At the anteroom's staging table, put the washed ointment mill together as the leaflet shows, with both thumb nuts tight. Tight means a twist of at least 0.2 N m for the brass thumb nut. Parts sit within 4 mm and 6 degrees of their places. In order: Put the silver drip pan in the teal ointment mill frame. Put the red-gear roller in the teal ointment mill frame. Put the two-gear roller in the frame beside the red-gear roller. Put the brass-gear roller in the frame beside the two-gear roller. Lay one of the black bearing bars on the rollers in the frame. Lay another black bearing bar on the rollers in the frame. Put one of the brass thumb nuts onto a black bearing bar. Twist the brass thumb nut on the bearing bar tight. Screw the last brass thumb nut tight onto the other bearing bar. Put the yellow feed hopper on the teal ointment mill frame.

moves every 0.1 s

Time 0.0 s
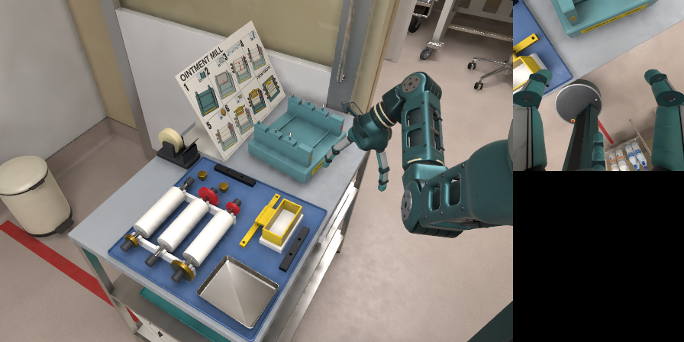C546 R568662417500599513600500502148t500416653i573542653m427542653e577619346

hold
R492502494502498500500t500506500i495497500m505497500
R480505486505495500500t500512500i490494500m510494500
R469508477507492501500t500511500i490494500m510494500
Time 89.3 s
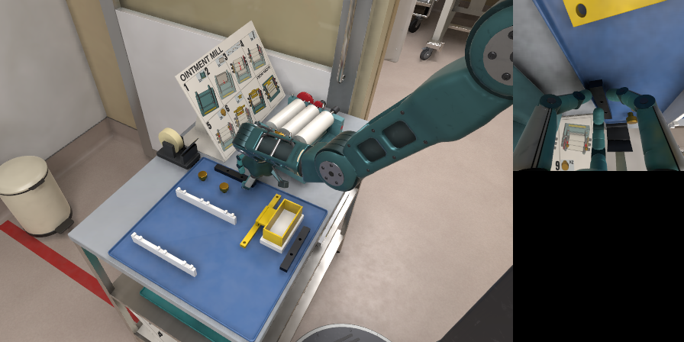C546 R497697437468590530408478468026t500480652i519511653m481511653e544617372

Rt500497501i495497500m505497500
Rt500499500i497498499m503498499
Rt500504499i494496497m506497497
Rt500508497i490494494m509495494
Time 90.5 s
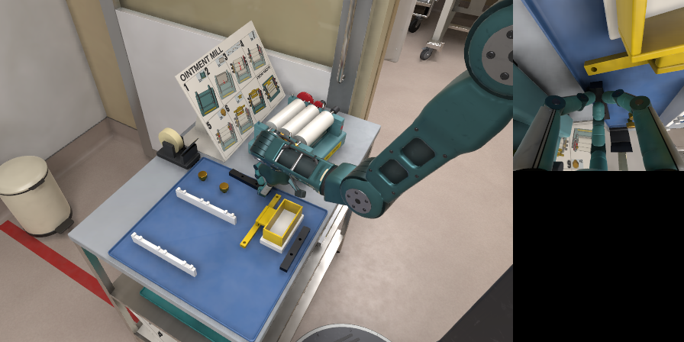C546 R509696428470590531406478473009t500485651i514508651m494504648e556625361

R497501483500514500500
R492501484500516499500
R490502485500516500500
R492502487499514500500
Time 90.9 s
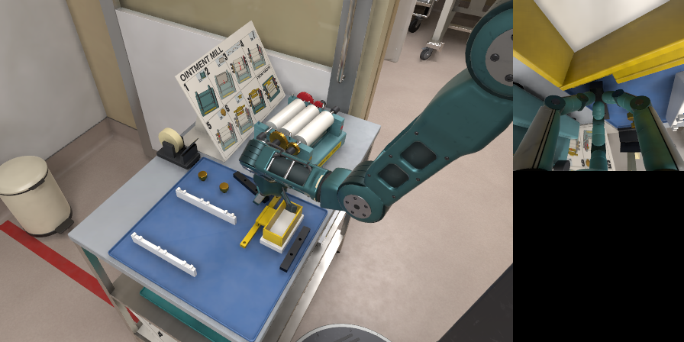C546 R507696421478590538403478495008t500485651i514508651m495503648e553624359

R494503490499510500500
R496503493499506500500t500503499i493496497m499501500
R498503496499503500500t500498500i499500499m493504502
Rt500492502i506503501m486508504
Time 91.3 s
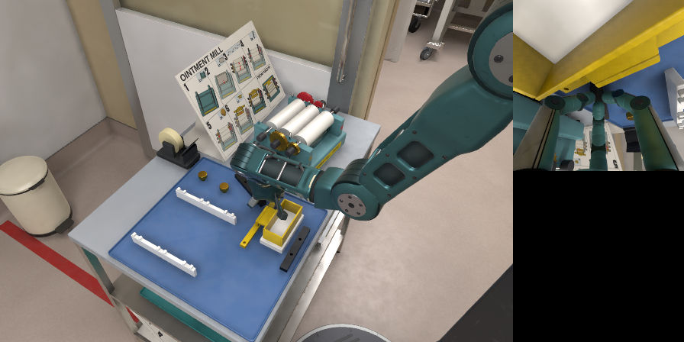C546 R505696419483590541403478506009t500485651i513508651m493504648e550623360

Rt500490502i508505501m485509504
Rt500489503i509505502
Rt500488503i505503501
Rt500495501
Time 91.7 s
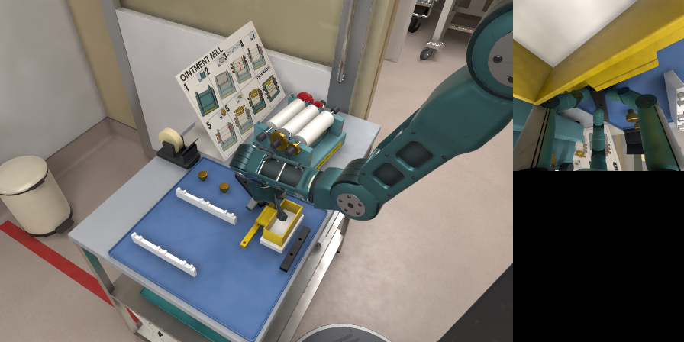C546 R505697418483590540402479506034t500474653i522512652m479512652e550623360

Rt500500499
R500495500t500502500
R500487500t500502500
R500484500
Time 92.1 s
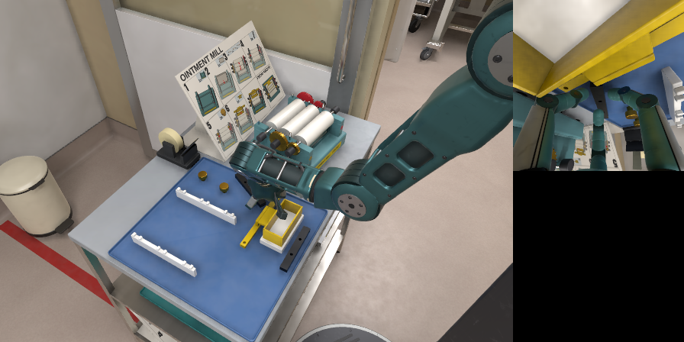C546 R505694418482590540403478506035t500474653i522513652m478513652e551624359

R500486500
R500491500
hold
R499499501
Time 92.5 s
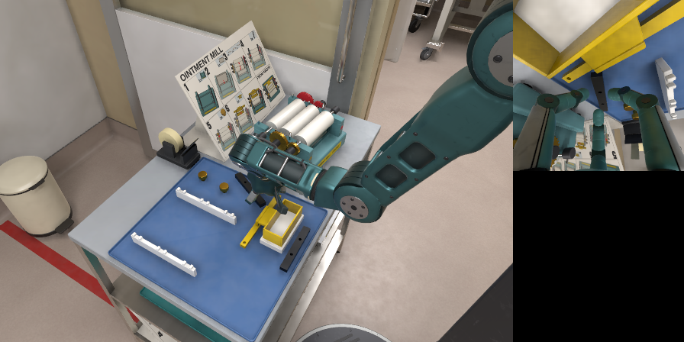C546 R505690418482590540403478506034t500475653i522513652m478513652e552624359

hold
R500500500
hold
hold
R492496512t500499500m499500500
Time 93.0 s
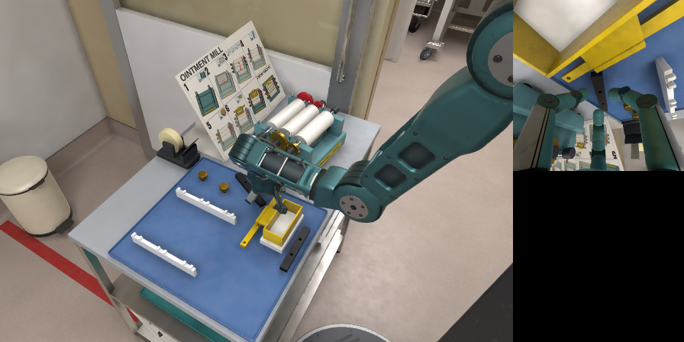C546 R505690419482590540403479506034t500475653i522513652m478513652e551624359

R483493525501501499500
R479492532502502500500
R479493532504502502500
R484494525504501502500
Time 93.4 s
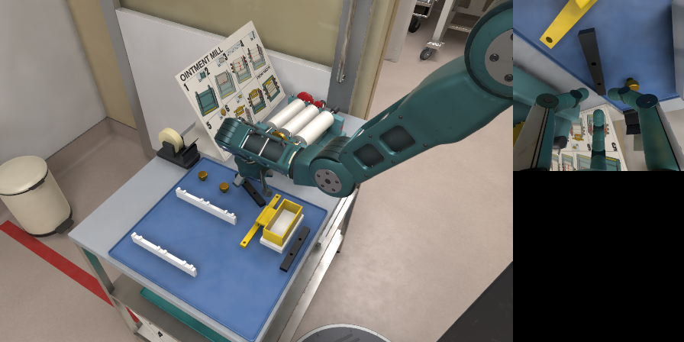C546 R496687432482588544403477507036t500474653i522513652m477513652e541617368

R490495517504500502500
R496497508
R499498502
hold
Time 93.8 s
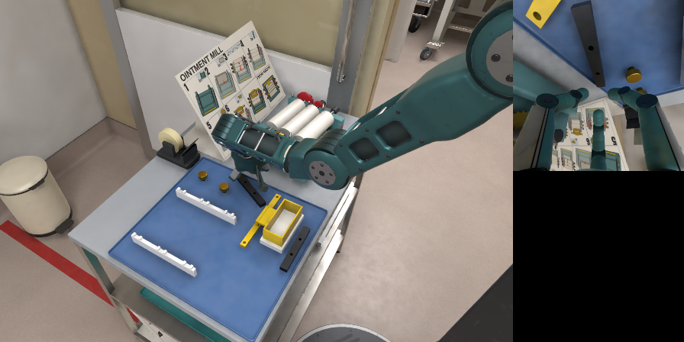C546 R494685435481587546403475506036t500474653i522513652m477513652e538615371

R499500501
hold
hold
R501510500500500501500
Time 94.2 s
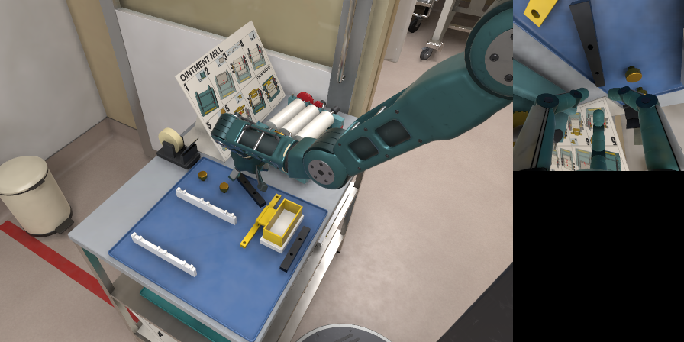C546 R494686436481587546403475506036t500474653i522513652m477513652e538615371

R500519500
R500522501
R499521501
R500518500
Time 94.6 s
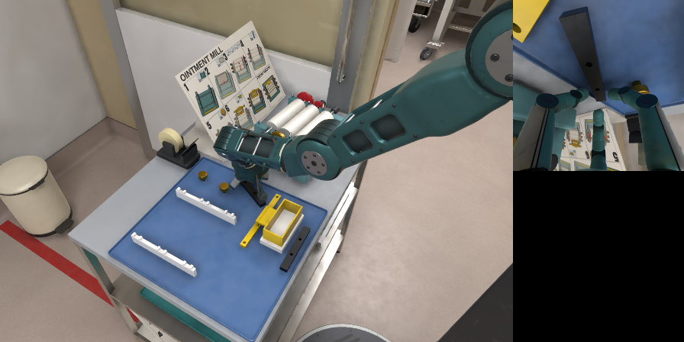C546 R494696436480586546403475506036t500474653i522513652m477513652e535612374

R500514500
R500508500
hold
Ri501501500
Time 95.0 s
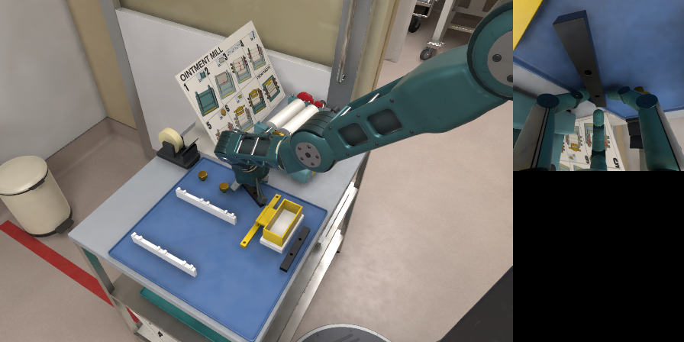C546 R494698436480586547404474506034t500476652i522513652m477513652e532609376

Rt500501501i498499500m502499500
Rt500503501i496498500m504497500
Rt500504501
Rt500504500i496498500m504497500
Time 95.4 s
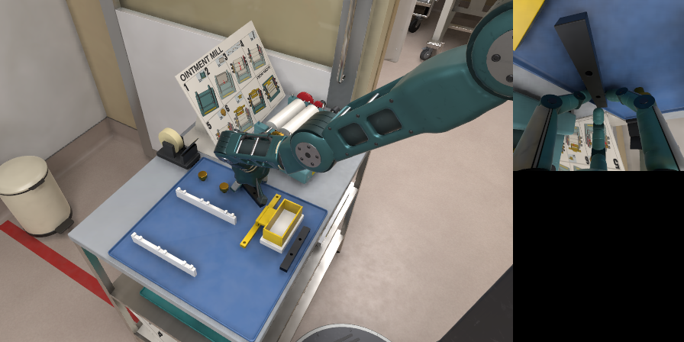C546 R494698436480586546403475506026t500480652i519511652m481511653e532609376

Rt500504500i496498500m505497500
Rt500499500i500500501
Rt500509496i488493494m512493494
Rt500520489i475486483m523487483
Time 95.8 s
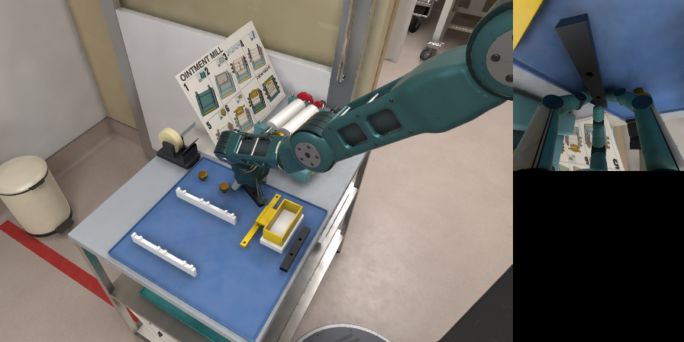C546 R494698436480586546403475506017t500482652i517510652m489507650e532609376

R500499500t500527484i467481474m529483475
R500488500t500526484m522487483
R500475500t500522487i473483480m497502505
R501474499t500514493i481488489
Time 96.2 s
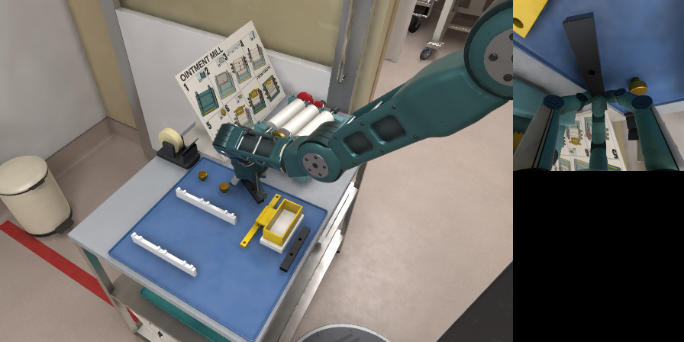C546 R493692436480587546403475506013t500483651i516509651m508495637e536613373

R501479499t500512494i483489490m487507511
R500488500t500514493i481488488m497502502
Rt500517491i479487486m503498497
Rt500519490i476486484m507496494
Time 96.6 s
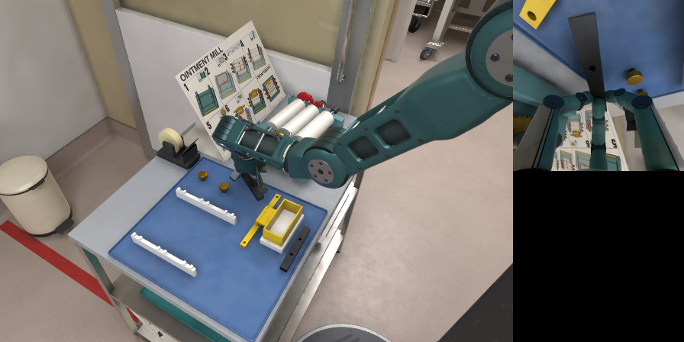C546 R494687436480587546403475506011t500483651i516509651m505497639e538615371

Rt500521488i473485481m509495491
R500499500t500523487i471484480m503498499
Rt500522487i472484480m498501503
R501497500t500521488i473485481m495503506
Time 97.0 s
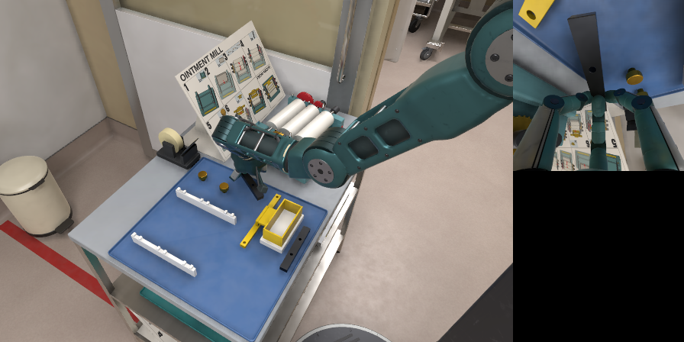C546 R494687436480586546403475506014t500483651i516509651m509495637e538615371

R501487503t500520489i474485483
R501476506500499499500
R502465506499498499500t500519490i475486484m499501501
R504456505499498499500
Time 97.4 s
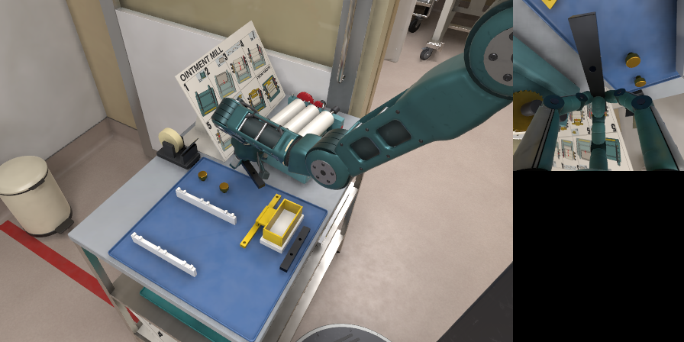C546 R494675438480587545403475505012t500483651i516509651m507496638e540616371

R507454507499497498500i475487484
R510456511498496498500t500518490i476487484m499500500
R515465520497493497500i476487484
R521476528496489496500i476487484
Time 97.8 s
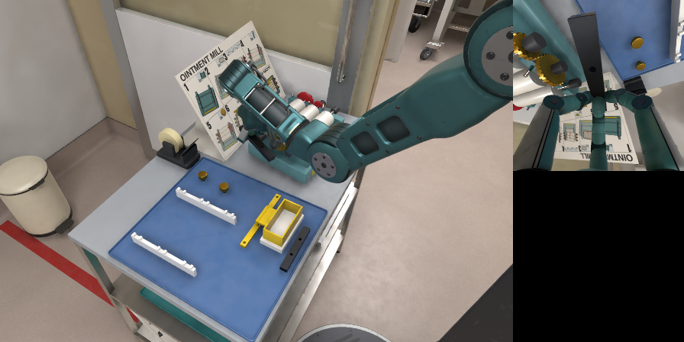C546 R500658445479589540402479496012t500483651i516509651m507496638e541615375

R526488534496487496500t500519490i475487484m499501502
R529497535497487497500i474486483m499500501
R528506529498488498500
R523510523498490498500
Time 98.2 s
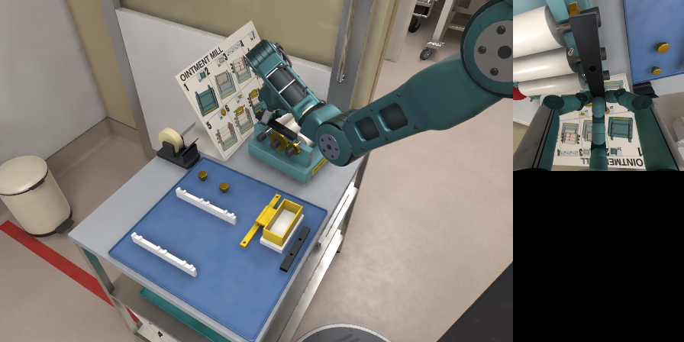C546 R512658458476592531404482479012t500483651i516509651m506496638e545613383

R516510516499493499500i475486484
R510507510500495500500
R506505504
hold
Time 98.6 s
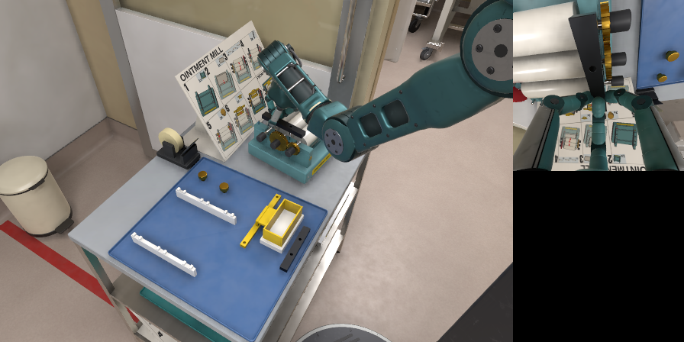C546 R516661462475592529405483473012t500483651i516509651m506496638e548612385

hold
Rt500518490i476487484
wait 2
R500503501498500499500t500519490i475487484m500500499
R500506501497500498500
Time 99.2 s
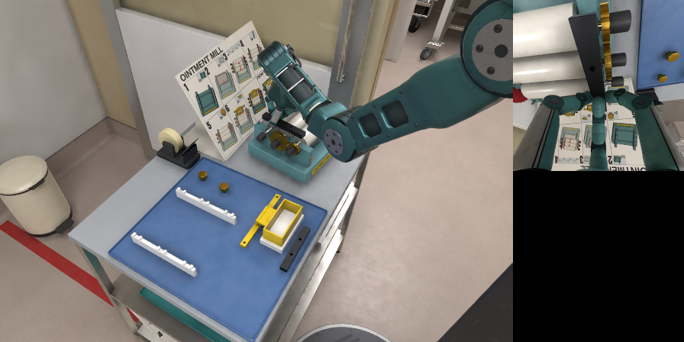C546 R516661462475593528405483473012t500483651i516509651m506496638e548612386

R500507501m499500501
R500507500
R500507499t500520489i474486483m500500501
R500508499
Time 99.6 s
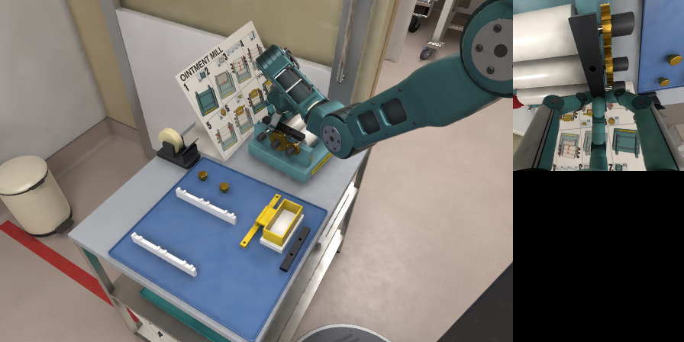C546 R516665462476593527405483474012t500483651i516509651m506496638e548611386

R500508500
R500507500
R500505500t500519490i475486484
R500503500
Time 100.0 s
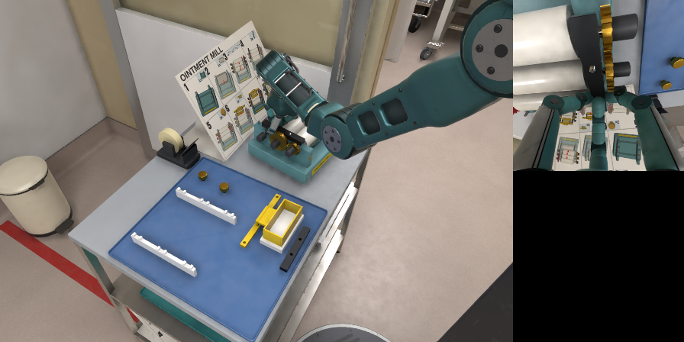C546 R516668462476593527405483474012t500483651i516509651m506496638e548611386

hold
Rt500518491i476487485
hold
hold
R500501500t500509496i487493494
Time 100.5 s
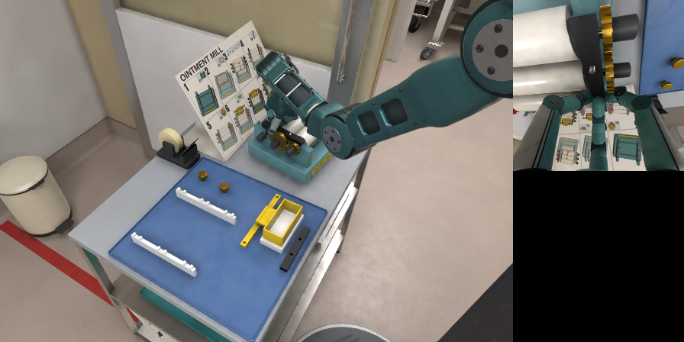C546 R516668462476593527405484474012t500483651i516509651m506496638e548611386

Rt500500499i499500500
Rt500499500i501500500m499501500
Rt500499500i501501500
Rt500499500i502501500m497502501
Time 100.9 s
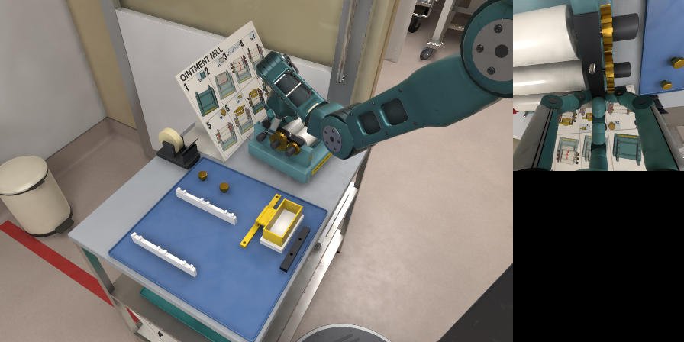C546 R516668462476593527405484474014t500481652i517510652m506497638e548611386

Rt500498500i503502500m497502501
Rt500497500i504502500m497502501
Rt500497499i505503500
R501500500
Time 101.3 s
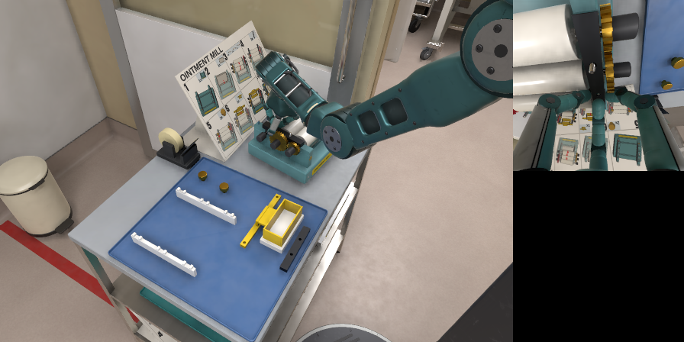C546 R516668462476593527405483474015t500478651i519511651m503499639e548611386

Rt500500499i504503501
R501494499t500501500
R501485498t500502500i504502501
R501478498t500501501i502501501m495503503
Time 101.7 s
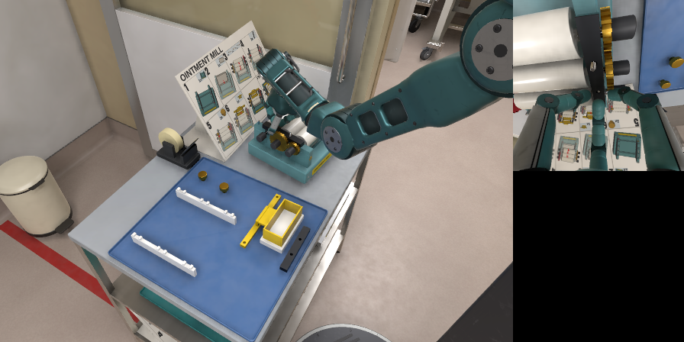C546 R516665462476593527405484474017t500478651i522513652m502499640e548612386

R501475499t500499501i498499500m486508508
R501478499t500498501m483510510
R501484500t500498501i498499500m484509509
R501490500m489506506
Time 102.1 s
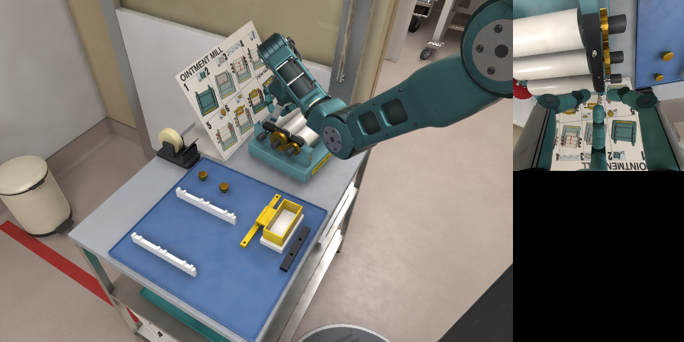C546 R516656461476593527405484474026t500477652i521512652m487508649e548611386

R500495500i500500501m493504503
hold
hold
R494502495502503505500
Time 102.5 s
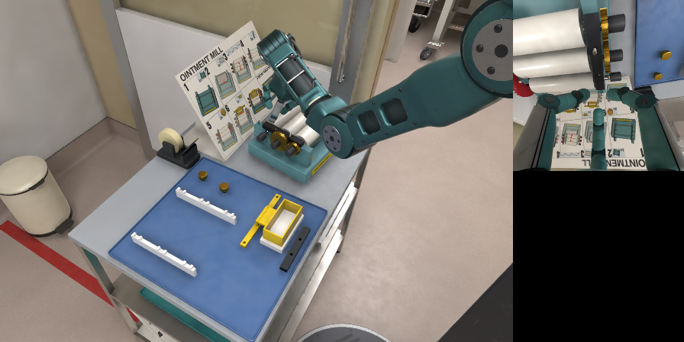C546 R517655461476593527405484474031t500476652i521512653m480512652e548611386

R487504489504507511500
R481506482506512517500
R477506476506516521500m499500500
R476504471504517523500
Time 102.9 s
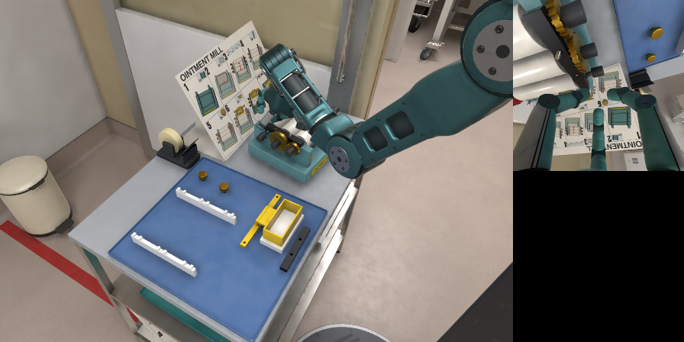C546 R508657454461583539408463488032t500476652i521512653m480512652e551618377

R477502468503518524500
R478500465500519524500
R480499463498519524500
R484498461495519523500
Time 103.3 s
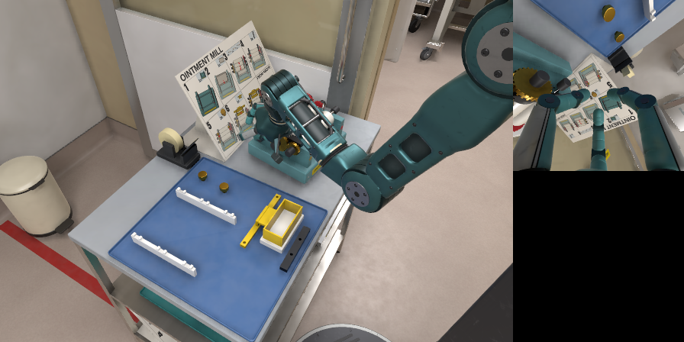C546 R498657440448566554427433511032t500476652i521512653m479512652e557625363

R487497459493519522500
R490497456490519521500
R493498455488519520500
R497500454486519519500
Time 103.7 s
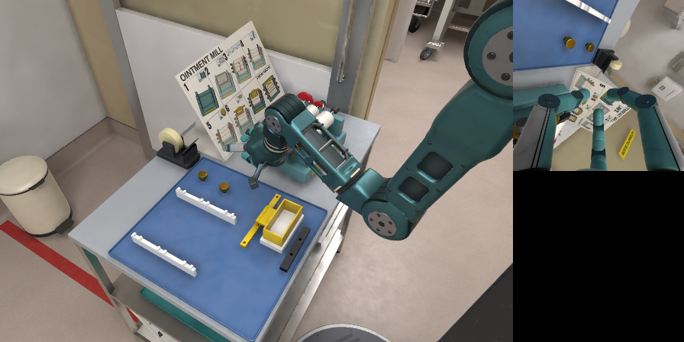C546 R493655420446557562459418539032t500476652i521512653m479512652e565628351

R501502454484519516500
R505505454481519513500
R509508454479519511500
R513512455478519508500
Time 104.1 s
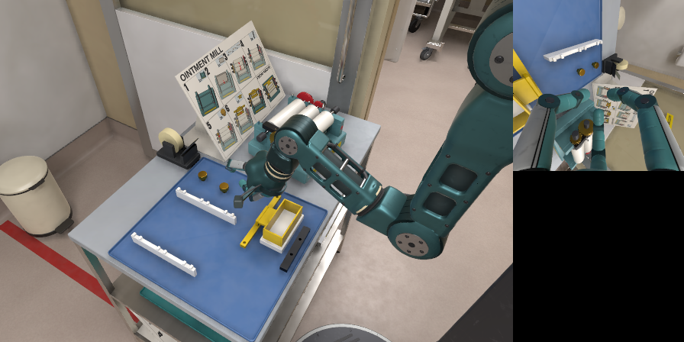C546 R496657400452563561492427568032t500476652i521512653m479512652e575629343

R516515457477519504500
R518519461477519500500
R520523464477520497500
R522526467478520494500
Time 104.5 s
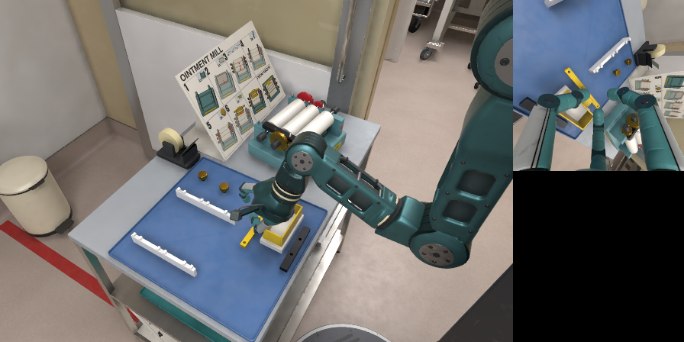C546 R504666381468581548517455587032t500476652i521512653m479512652e582629339

R522528470479519492500
R522530474480518490500
R520528478481517488500
R517524483484515489500
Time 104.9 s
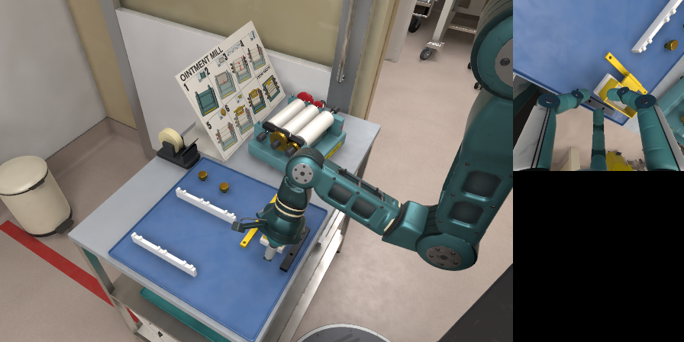C546 R514679369492596527538478590032t500476652i521512653m479512652e583629338

R514519487488512491500
R511513490491508493500
R507508493494505495500
R504504497497503498500
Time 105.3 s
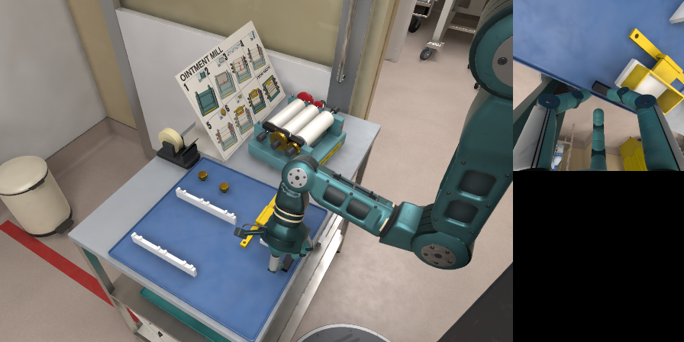C546 R519685364506599513548486587032t500476652i521512653m479512652e582629339

R501502499
R500501499500500500500
R500500500
hold
hold
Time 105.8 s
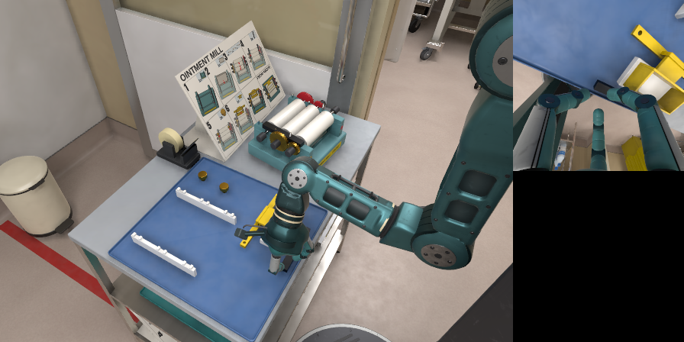C546 R520686363507599512549486586032t500476652i521512653m479512652e582629339

R500509501
R499519502500501500500
R499522502
R500520501
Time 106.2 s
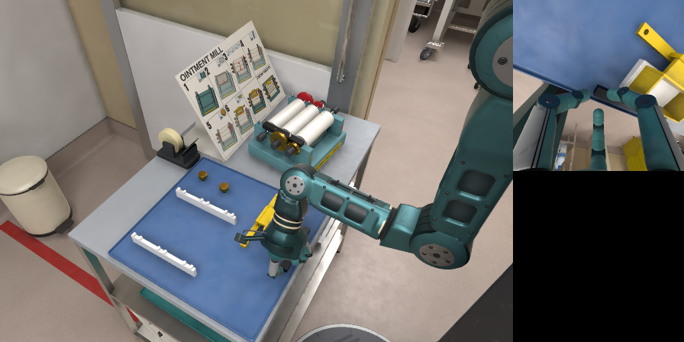C546 R520692364507599512549486586032t500476652i521512653m479512652e581629339

R500517500
R500514500
R500508500
hold
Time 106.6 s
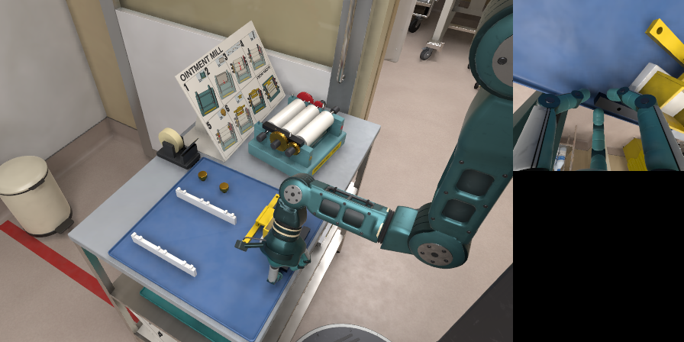C546 R520698364507599512549486586031t500476652i521512653m480511651e581629339

Rm498501501
Rt500503500i497498500m500500501
Rt500505500i495497500m505497501
Rt500505500m504498501
Rt500505500i495497500
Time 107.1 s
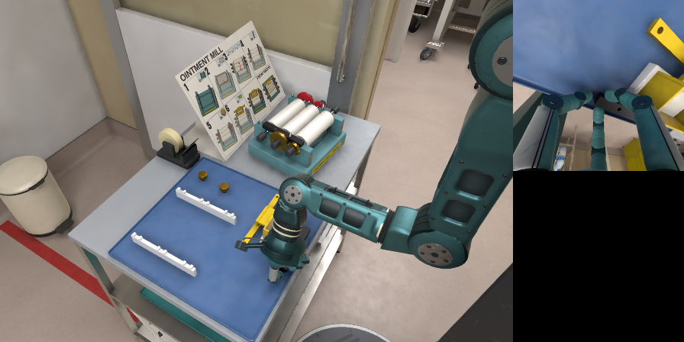C546 R520698364507599512549486586023t500481652i518510653m483510652e581629339

Rt500501500i498499499m501500500
Rt500503499i494497497m504498498
Rt500505497i490494495m508495496
Rt500507497i488493494m511494495
Rt500505497m510494495
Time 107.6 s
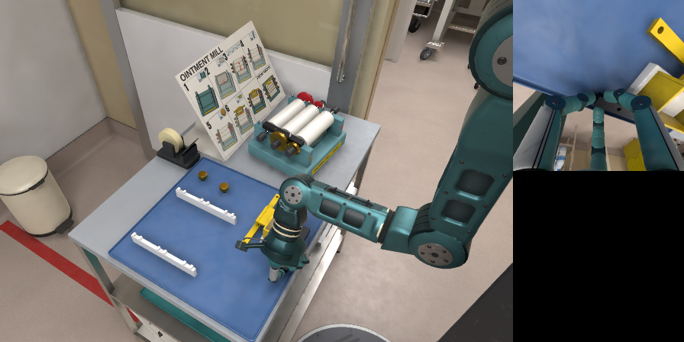C546 R520698364507599512549486586017t500487650i516509652m484509652e581629339

hold
hold
hold
R499500499
R495498491
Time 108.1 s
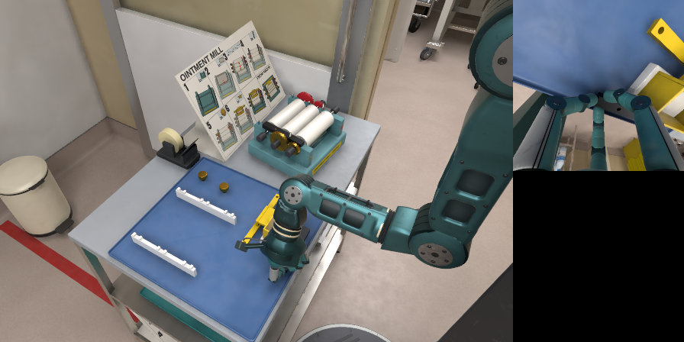C546 R519698363507599512549486586015t500489648i516509652m484509652e581629339

R490497483
R487498478
R485499476
R484500476500502500500
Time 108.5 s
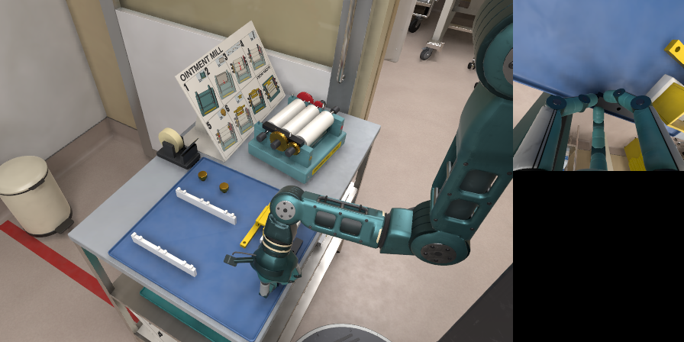C546 R513698353507599513550486586015t500489648i516509652m484509652e580629340

R484500481500504500500
R484500493499508500500
R484500504499512500500
R488501507500511501500
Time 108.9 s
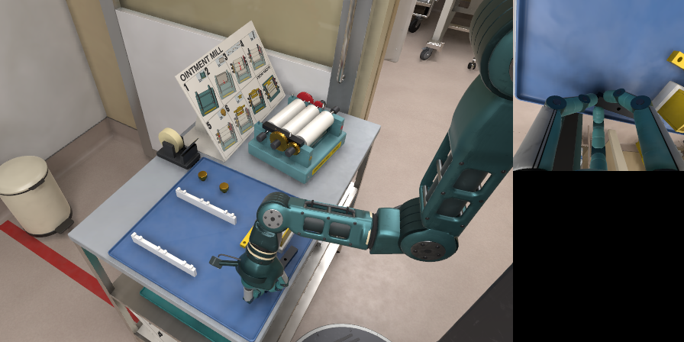C546 R506698351509599511561486578015t500489648i516509652m484509652e576629342

R492502505500508501500
R496502503t500496502i493496496m506496497
R499500501500501500500t500491503i500500499m500500499
Rt500487503i505503500m495503500
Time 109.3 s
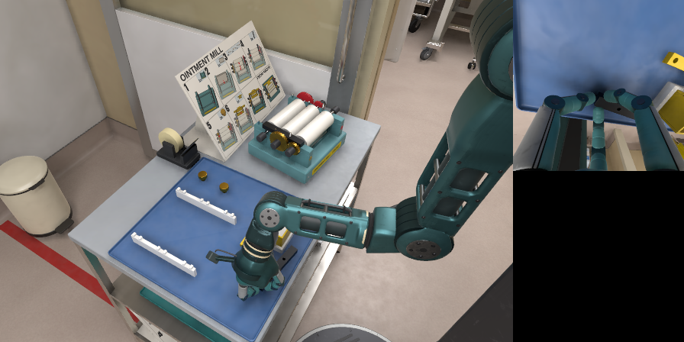C546 R505698352509599511565486575021t500483651i517510652m483510652e574629343

Rt500490502i505503500m495503500
Ri505503500m495503501
R500499500m498501501
R500492500i501500500
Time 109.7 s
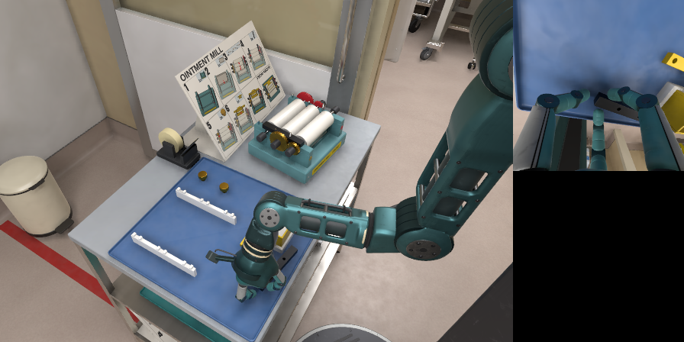C546 R505698352509599511565486575033t500476652i522513652m478512653e574629343

R500485500
R501484500
R501488500
R500494500
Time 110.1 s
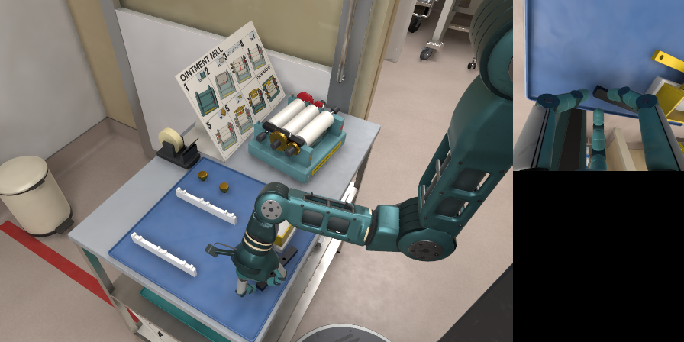C546 R505692352509599511565486575033t500476652i521512652m479512653e575629342

R500498500
hold
hold
R502498502496502505500t500498500i501501500m499501499
R505496505492503511500m499501499
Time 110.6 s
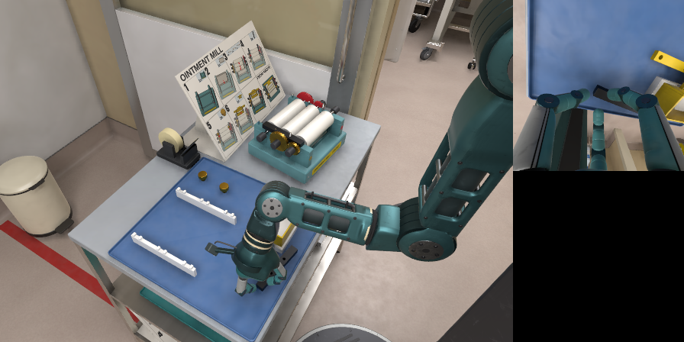C546 R505691352506599508566490574033t500475652i522512652m479512653e576629342

R508495508490504513500m499501500
R509495509489504514500
R508495509488504514500
R507495508488505513500
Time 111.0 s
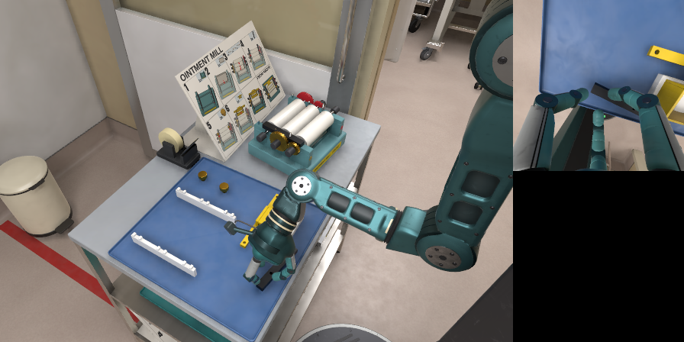C546 R508689356485599491570517570036t500474652i523513652m477513652e584628337

R507495508487505512500
R508496508487504510500
R506496507490503508500
R504497505493503505500
